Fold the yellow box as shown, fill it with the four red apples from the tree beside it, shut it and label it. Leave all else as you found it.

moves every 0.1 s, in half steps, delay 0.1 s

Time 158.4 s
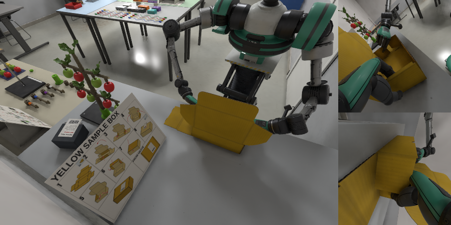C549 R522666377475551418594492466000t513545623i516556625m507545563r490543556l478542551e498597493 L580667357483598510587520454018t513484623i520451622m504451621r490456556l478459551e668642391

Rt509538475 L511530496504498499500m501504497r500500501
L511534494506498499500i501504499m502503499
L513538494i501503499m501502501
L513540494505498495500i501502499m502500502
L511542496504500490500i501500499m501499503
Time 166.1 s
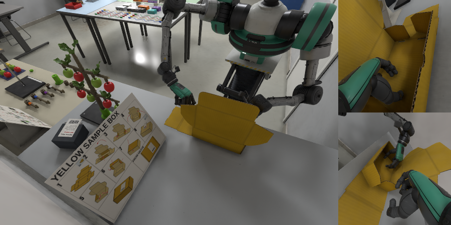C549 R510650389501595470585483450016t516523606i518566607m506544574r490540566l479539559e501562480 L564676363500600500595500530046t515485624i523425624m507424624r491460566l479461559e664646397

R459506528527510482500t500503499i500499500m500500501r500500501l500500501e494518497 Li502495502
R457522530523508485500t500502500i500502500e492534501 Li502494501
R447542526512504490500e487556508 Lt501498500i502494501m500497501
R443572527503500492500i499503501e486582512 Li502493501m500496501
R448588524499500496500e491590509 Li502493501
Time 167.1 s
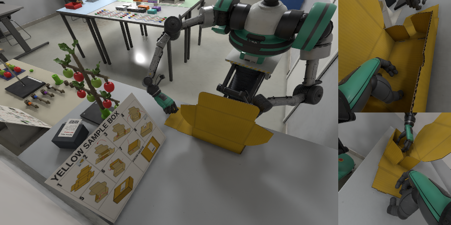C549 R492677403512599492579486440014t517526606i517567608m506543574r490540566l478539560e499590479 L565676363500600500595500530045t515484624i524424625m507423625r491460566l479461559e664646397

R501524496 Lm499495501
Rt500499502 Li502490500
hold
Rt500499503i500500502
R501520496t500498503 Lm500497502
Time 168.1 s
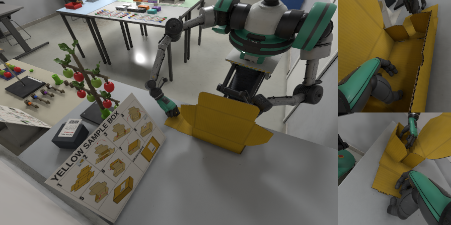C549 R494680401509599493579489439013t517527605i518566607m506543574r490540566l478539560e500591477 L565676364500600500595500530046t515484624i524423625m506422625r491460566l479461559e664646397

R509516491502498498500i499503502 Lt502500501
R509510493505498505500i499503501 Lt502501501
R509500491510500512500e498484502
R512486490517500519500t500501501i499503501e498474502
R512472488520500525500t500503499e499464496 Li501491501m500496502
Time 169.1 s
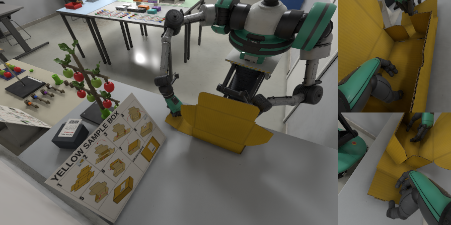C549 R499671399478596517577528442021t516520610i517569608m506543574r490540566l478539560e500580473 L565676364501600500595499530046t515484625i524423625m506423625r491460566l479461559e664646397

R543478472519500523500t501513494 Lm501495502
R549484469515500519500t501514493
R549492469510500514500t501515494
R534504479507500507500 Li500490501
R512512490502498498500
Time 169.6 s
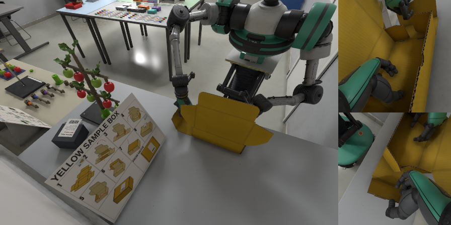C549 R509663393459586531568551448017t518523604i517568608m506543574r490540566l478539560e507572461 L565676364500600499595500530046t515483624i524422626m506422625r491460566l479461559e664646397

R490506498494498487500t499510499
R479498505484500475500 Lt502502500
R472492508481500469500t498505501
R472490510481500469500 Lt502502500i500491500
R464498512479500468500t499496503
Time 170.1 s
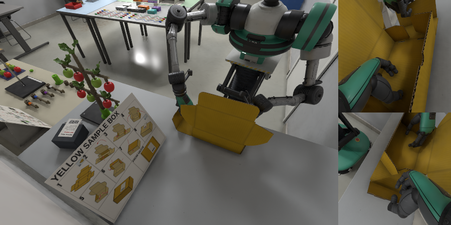C549 R507662394471593522575536444008t517533603i517568608m506543574r490540566l478539560e502575470 L565676364499600500595501530046t515484624i524422626m506423625r491460566l479461559e665646397

R454514519479500468500t500493503
R445526526478500470500 Li499491501
R446530524480500473500
R463522514489502482500 Lt502501501
hold
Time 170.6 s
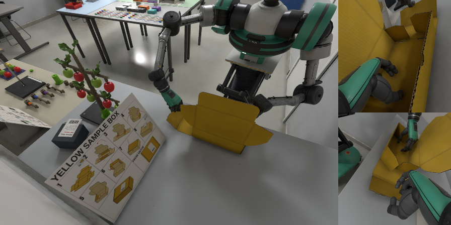C549 R497664399497600502580504440014t517527606i517568608m506543574r490540566l478539560e497586484 L565676364499600500596501530046t515484624i524423625m506423625r491460566l479461559e665646397

Lt503501501
Lm501495501
R497504495
Li499490500
R497504495497498493500 Lm501495501
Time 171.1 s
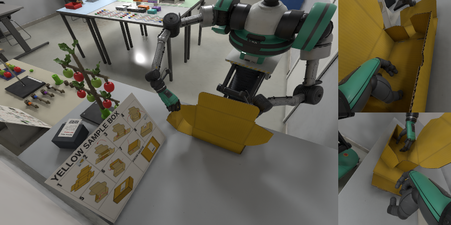C549 R495665400500600500579501439014t517527606i517568608m506543574r490540566l478539560e497587484 L565676364500600500596500529046t514484624i524423626m506422625r491460566l479461559e664646397

R495504495488498484500
R492508497485500477500 Li500491500
R494510497484500475500
R499522494485500477500 Lt504502501m501496502
R505542493489500482500
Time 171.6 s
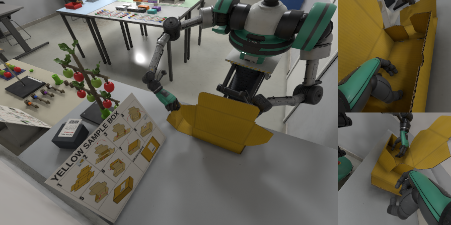C549 R495667399517598487578479441014t517527606i517568608m506543574r490540566l478539560e498594485 L565676364501600500596499529047t515484624i524422625m506422625r491460566l479461559e664646397

R512542490492500487500 Li500491501
R516522486493500491500
R523504481 Lt504502500i500492501
R531498481
R536492477505500507500
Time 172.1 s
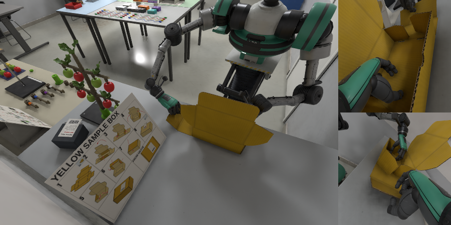C549 R501671397524595482577470443014t517527606i517568608m506543574r490540566l478539560e499599484 L565676364501600500596499529047t515484625i524422625m507422625r491460566l479461559e664646397

R541484472513500518500 Li500492501
R534484475515500519500
R516492486
hold
R497504495500500500500 Lm500496502
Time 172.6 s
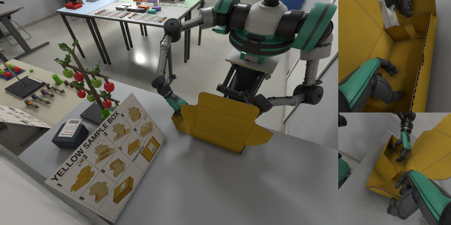C549 R508668393514599490579483441014t517526606i517568608m506543574r490540566l478539560e499593482 L565676364500600500596500529047t515484624i524422625m507422625r491460566l479461559e664646397

Li500493501
R499502496t501500500
hold
Lm500495502
hold
Li501492501
R497504495
R497506493
Lt505501501
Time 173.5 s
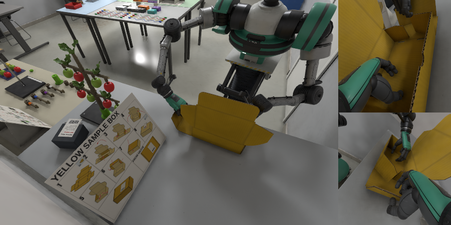C549 R508668393514599490579483441015t518526607i517568608m506543574r490540566l478539560e499593483 L564676364500600500596500529047t515485624i524422626m507422625r491460566l479461559e664646397

R499504496
Li501493500
Rt499501500i500497500 Lt505501501m499495502
R499500496i501494500
R499498496
R497498495i501494500
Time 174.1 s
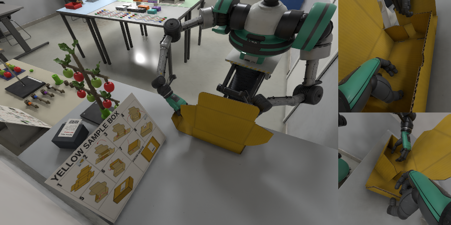C549 R508668393514599490579483441013t517526607i518564608m506543574r490540566l478539560e499593482 L564676364501600500596500529047t515484625i524422625m506422625r491460566l479461559e664646397

R497498495t500501499i500494499 Lt505501500
R497496495i500494499
R498496498i501495500 Li501494501
R498496498i500495500 Lt505500500
R499498496i501495500 Lm499494502
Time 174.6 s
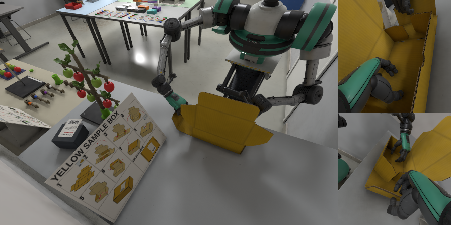C549 R508666393514599490579483441008t517526606i519556608m506543574r490540566l478539560e498592483 L564676364500600500596500529047t515485624i524422625m506423625r491460566l479461559e664646397

Rt500502500i500498499
Rt501510497i501493495m500500498r500500498l501500498
Rt502518492i503487489m500500497r500500497l501500497
Rt503524488i504483486m500500497
Rt503522487i503488491m500500497r500500497l500500497 Li501494501
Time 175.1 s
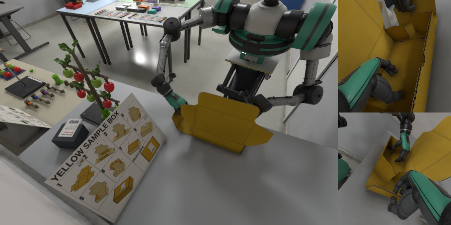C549 R508666393513599490579483441000t517531607i521545601m506543572r490541565l479540558e498592483 L564676364500600500596500529047t515485624i524422625m506422625r491460566l479461559e664646397

Ri502491495m500500497 Li501494501
R505498493i502490494m500500497r500500497l500500498
R514476488504504503500t503520485m500500497r500500497l500501498
R523452481507504507500i503489492m500500497r500500497l501501498e497454495 Lt505499501
R534440475509502509500i503489491m500500497r500500497l500501498e500444490 Lm500494502
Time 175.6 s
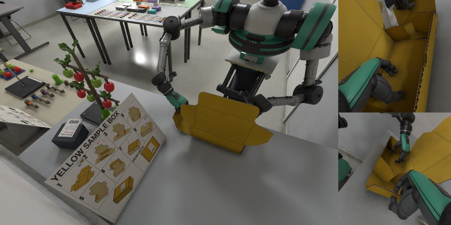C549 R509662393511599492580487441000t517532609i521546603m507543567r490543565l479540555e498590483 L564676364500600500596500529047t515485624i524422625m506422625r491460566l479461559e664646397

R542434468509502509500m500500497r500500497l500500498e503448484
R552436464509504509500t503522481m500500497r500500497l500500498 Lt503498500
R559442459509504509500i502492491m500500497r500500498l500501498 Lt501498499i502492501
R563452457507504509500t503520482i504487486m500500498r500500497 Lt498500499i502492501
R556476466509502509500t504522487i504484488r500500497l500501499 Lt497500500i500498500m501498501
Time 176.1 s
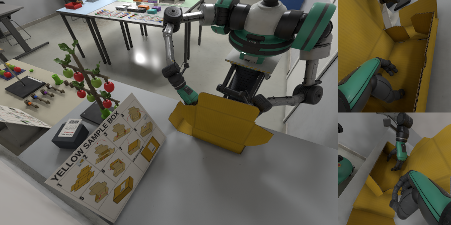C549 R522648386500600500580500440000t518538603i520547604m507545564r490544562l479541552e499578478 L564676364499600500595501530048t519483624i524418626m506420626r491460566l479461559e664646397

R532490479t503522488 Lt496495500i499503500m500503500r500500499
R510500489502500502500r500500498 Lt497490499i499506499m500507499r500500497l501499498
Rt503516490i503487491r500500498 Lt497484498i499509499m500510498
Rt502513492i502489492m500500501r500499498 Lt498483497i499509499r500500497l501499497
R497502495t503513491r500498499l500499501 Lt498484498r500500497
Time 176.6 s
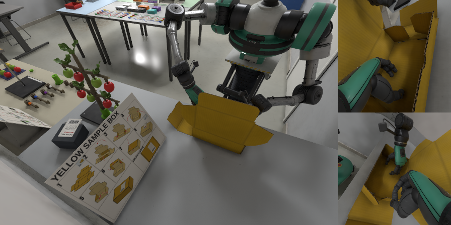C549 R528646383496600503580505440000t517540605i520548606m507545563r490544558l478542551e501573472 L564676364500600500595500530043t518481624i524418625m506428624r491460563l479460557e664646397

Rt503512491i503490492m500501498r500500498l500501499 Lt498490498m500500501l500500498
Rt502509493i502493494r500501498l500501498 Lt499501500m500498501r499500497l500500498
Rt502506495i502496496r500501498l500501498 Lt499504501i500507501m500496501l500500498
Rt501503497i501499498m500500498 Lt498506502i500506501m500495501r500499498l500500498
Rt500497501i500506501m500499501r500499501l500499501 Lt498507502i500505501l500499499
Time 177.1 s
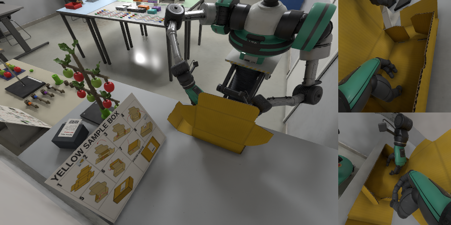C549 R528646383497600503580504440000t517539604i520548605m507546561r490544556l478543550e501573472 L564676364499600500595501530034t517473622i524420625m506428624r490460560l479460554e664646397

Rt499485502i498520503m500496505r500497505l501499503 Lt498508502m500497501r500499501l500500501
Rt499480501i498527503m500496510r500496507l501497506 Li500504501m500497501r500500502
Rt499482502i497523502m500499511r500498508 Lt498509501r500500503l500501502
Rt500489501i498512500 Li500503500l501500502
Rt500496500m500502504l500500502 Lr500500502
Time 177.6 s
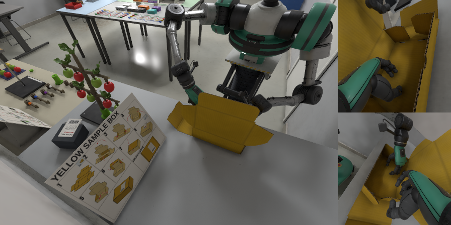C549 R527646383497600503580504440027t516518607i517577608m507543573r490540564l479539556e501573472 L564676364499600500595501530036t517474623i524420625m506425625r490459562l479460556e664646397

Ri499500500r500500502l500500502 Lr500500502l500500502
Lt498509502
Rt500501500i500499500l500500502
hold
Ri500499500l500500502 Lr500500501
Ll501500501
Rt500501500i500499500
R501498494500500498500
R507478491497500493500
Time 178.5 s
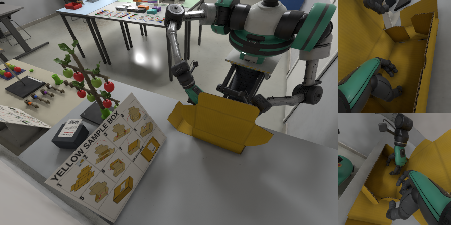C549 R528646383497600503580504440027t516518607i516576608m507544574r490540566l478539559e501573472 L564676364499600500595501530036t517474623i524420625m506425624r491459565l479460558e664646397

R512456490492502489500
R497450504490506488500
R476456523492514489500
R449466542495522491500
R430476558497528495500
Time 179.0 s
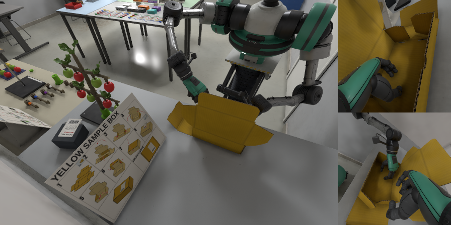C549 R526634386505600495575493435026t516519607i516576608m507544574r490540566l478539560e499572480 L564676364499600500595501530036t517474623i524420625m506425624r491459565l479460559e664646397

R421490566497528495500
R421500566497528495500
R423516567495526495500
R425530567493524493500
R425538567491522493500
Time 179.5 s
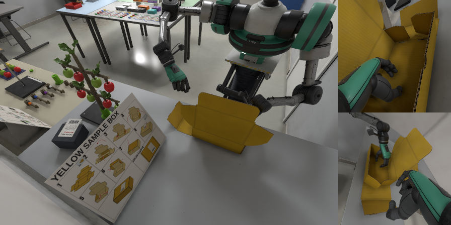C549 R506634404508599488556486418026t516519607i516576608m507544574r490540566l478539560e496574506 L564676364499600500595501530036t517474623i524420625m506425624r491459565l479460559e664646397

R429536562493520495500
R456522537496514497500
R484508510
R499502496
hold
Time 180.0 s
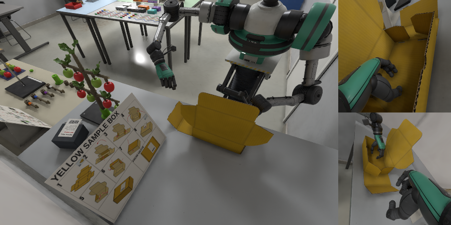C549 R494639415509598482544480413026t516519607i516576608m507544574r490540566l478539560e499580521 L564676364499600500595501530036t517474623i524420625m506425624r491459565l479460559e664646397

hold
hold
R499500494
hold
hold
R501500496
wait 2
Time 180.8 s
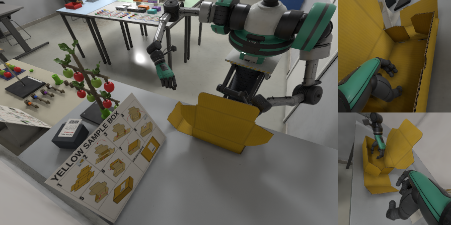C549 R494639415509598482545480413026t516519607i516576608m507544574r490540566l478539560e499579521 L564676364499600500595501530036t517474623i524420625m506425624r491459565l479460559e664646397

Rt500500501i500501502m499500501
Rt501496508i500507510m499501512
Rt502486515i502518516m498509532
Rt499476516i504524514m499537547
Rt499475509i507520506m501559538
Rm502546518
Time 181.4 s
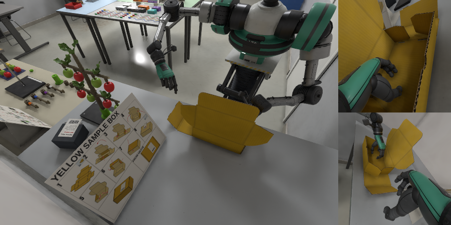C549 R494639415509598482545480413066t517500624i519599625m504563617r490540566l478539560e499579521 L564676364499600500595501530036t517474623i524420625m506425624r491459565l479460559e664646397

Rt499492498i504504499m502529502
R499502496m500512499
Rm500507500
hold
hold
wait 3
